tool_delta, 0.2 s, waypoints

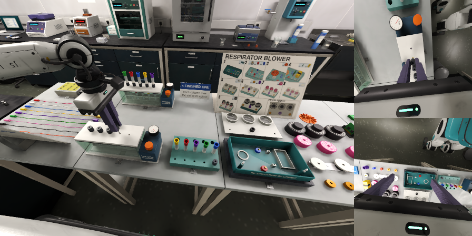R 415 149 106, 0 100 0, -99 0 16, 128. L -232 357 307, -1 100 0, -13 0 -99, 17. Base. Head 9 46. Camera 516, 0 71 70, 100 0 0

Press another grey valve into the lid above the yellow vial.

R500500500 L500500504500500500493 B500500500 E500500
